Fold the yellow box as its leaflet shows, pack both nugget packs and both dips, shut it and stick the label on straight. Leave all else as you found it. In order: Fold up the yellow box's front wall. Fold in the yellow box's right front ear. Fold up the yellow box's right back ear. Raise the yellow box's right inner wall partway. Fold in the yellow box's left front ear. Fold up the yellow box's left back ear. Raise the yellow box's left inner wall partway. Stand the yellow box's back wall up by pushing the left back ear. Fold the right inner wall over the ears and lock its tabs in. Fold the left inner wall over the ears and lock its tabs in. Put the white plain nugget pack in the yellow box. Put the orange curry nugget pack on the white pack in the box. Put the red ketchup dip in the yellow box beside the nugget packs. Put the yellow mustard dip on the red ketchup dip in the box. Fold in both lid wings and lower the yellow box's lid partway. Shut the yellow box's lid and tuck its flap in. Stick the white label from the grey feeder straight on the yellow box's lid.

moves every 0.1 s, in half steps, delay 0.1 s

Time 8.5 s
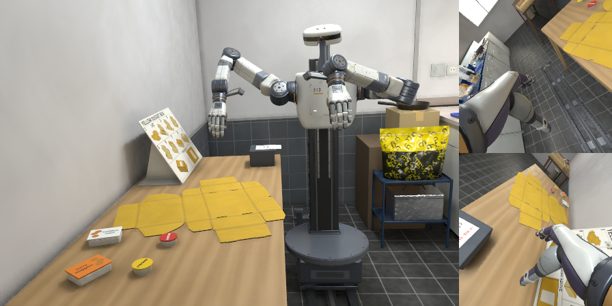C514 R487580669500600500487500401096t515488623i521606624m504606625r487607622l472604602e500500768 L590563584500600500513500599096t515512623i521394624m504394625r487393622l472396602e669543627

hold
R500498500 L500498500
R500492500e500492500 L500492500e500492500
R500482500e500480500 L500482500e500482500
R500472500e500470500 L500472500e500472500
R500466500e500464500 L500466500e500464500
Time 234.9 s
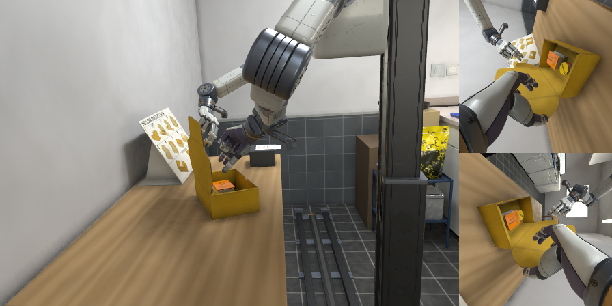C514 R468572589448575460558498419068t515505624i524588626m506588625r490540566l479539559e547500646 L492573514433574501505505400068t515495624i524412625m506412625r490459566l479461560e521504415

R479504492497490508500 L477496486493522509500
R479502492499494506500 L475498488496512504500
R477500492498496504500 L475500490
R477500492 L475500492e490486499
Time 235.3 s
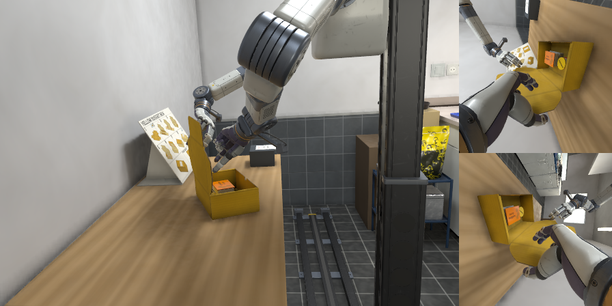C514 R464573587446572456563500422068t515505624i524588626m506588625r490540566l479539559e543502642 L487573511430571506491500400068t515495624i524412625m506412625r490459566l479461560e520498412

R477500494 L477500492500500500500
R486500497 L483500496
R494500499
hold
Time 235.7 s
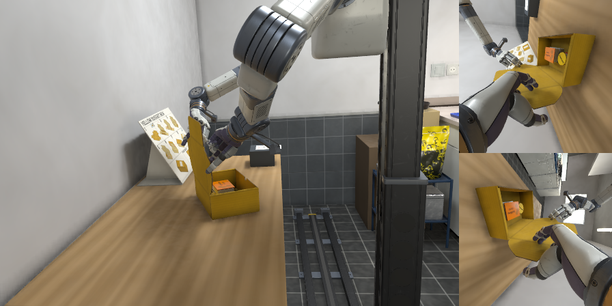C514 R460573586446571455563500423068t515505624i524588626m506588625r490540566l479539559e540502639 L483573510430571506491500400068t515495624i524412625m506412625r490459566l479461560e518496412

hold
hold
R501500490500496500500t500506500i500496500m500495500 L495500509500504500500t500494500i499506500m500505500
R502500480502492500500 L488500517500508500500
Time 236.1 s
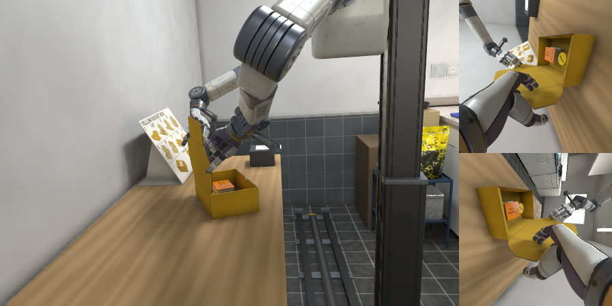C514 R460573586446571455563500423067t515505624i524588626m506588625r490540566l479539559e540502638 L483573510430571506491500400067t515495624i524412625m506412625r490459566l479461560e518496412

R502500476502490500500t500506500i500496500m500495500 L488500521500510500500t500494500i500505500m500505500
R504500481t500505500i500495500m500495500 L494500517t500495500i500505500m500505500
R507500489500504500500t500504500i500495500m500495500 L499500512500496498500t500496500i500505500m500505500
R512500495500516500500t500499500i500495500m500495500 L507500509500484498500t500501500i500505500m500505500
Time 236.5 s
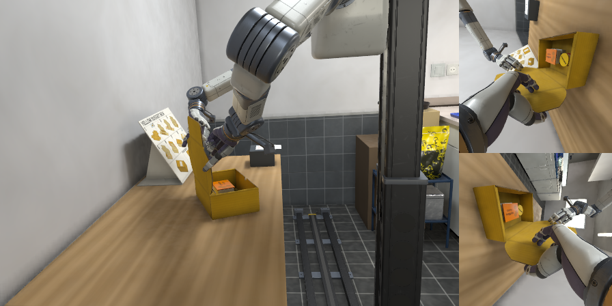C514 R460573582448571453567501426054t515512624i524581626m506581625r490540566l479539559e538502637 L481573514430571510487500401054t515488624i524420625m506419625r490459566l479461560e516496414

R514500497498524500500i500495500m500495500 L509500509500476500500i500505500m500505500
R514500497498526500500i500495500m500495500 L509500509500474500500i500505500m500505500
R512500497500530500500t500501500i500495500m500495500 L507500511500470500500i500505500m500505500
R512500495500534500500i500495500m500495500 L507500511500466500500i500505500m500505500
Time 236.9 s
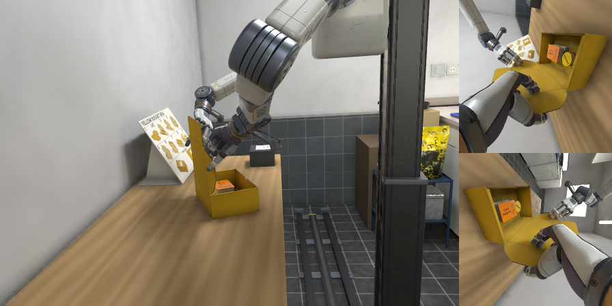C514 R463573581441571462554500416052t515509624i524575626m507575625r490540566l479539559e544503642 L483573515430571498503500400052t515492624i524427625m507423625r490459566l479461560e516500417

R511500493500536500500i500494500m500495500 L507500513500464502500i500505500m500505500
R513500493500536500500i500494500m500494500 L508500515500464500500t501498500i500505500m499505500e498544540
R513500491500536500500i500494500m500494500 L506498518500464500500i500505500m499505500e497544547
R513500489500538500500i500494500m499499500 L506498518500464500500i500505500m499500500
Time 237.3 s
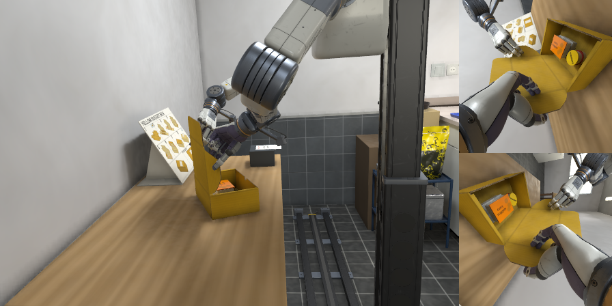C514 R465573581434572478531500405047t515507624i524568626m507571626r490540566l479539559e551502647 L484573517433571481527500404047t514493624i524433625m506428625r490459566l479461560e516509423

R513500487500538500500t500503500i500494500 L504500520500462500500i500505500m500499500
R514500483500536500500i500494500 L506500520500464500500i500505500
R516498478498526500500i500494499 L506500520498474500500i500505500
R516498480498516500500i500494500 L504500520498482502500i500505500
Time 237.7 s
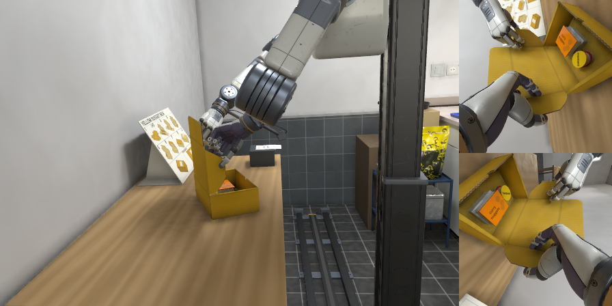C514 R468572579430572496506500400045t514506624i524560626m506571626r490540566l479539559e550494651 L486572520439572465550500413045t515494624i524439625m506428626r490459566l479461560e517518434

R515500488500512500500i500495500 L504500520500486500500i500505500
R513502491502508500500i500495500 L504500522i500505500
R515502488502504500500t501506500m500498499 L505500526500496500500i500505500
R517500484500496500500t502519499i498494497m500492497r500500498l500500499 L505498526500504502500t501494501i500502500m500502500
